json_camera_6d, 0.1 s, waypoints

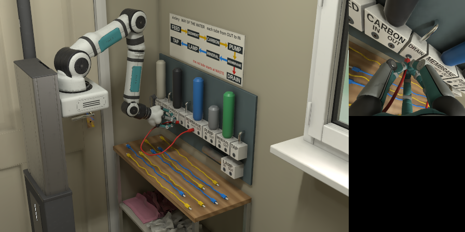R -10 25 2413, 78 24 57, 35 59 -73, 3, tips 0 -7 144, 7 -1 143, 4 8 145, -6 11 146, -10 -7 146. Base. Camera 1956, -1 -93 -38
{"arm": {"position": [-0.010, 0.025, 2.413], "rotation": [0.515, -0.769, -0.379, 0.349, 0.591, -0.727], "gripper": 0.003, "thumb": [0.000, -0.007, 0.144], "index": [0.007, -0.001, 0.143], "middle": [0.004, 0.008, 0.145], "ring": [-0.006, 0.011, 0.146], "little": [-0.010, -0.007, 0.146]}, "base": [0.000, 0.000, 0.000]}

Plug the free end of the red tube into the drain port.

{"arm": {"position": [-0.007, 0.027, 2.414], "rotation": [0.526, -0.763, -0.374, 0.349, 0.595, -0.724], "gripper": 0.019, "thumb": [0.000, 0.011, 0.131], "index": [-0.017, 0.005, 0.124], "middle": [-0.012, -0.017, 0.122], "ring": [0.012, -0.016, 0.121], "little": [0.019, 0.007, 0.121]}, "base": [0.000, 0.000, 0.001]}
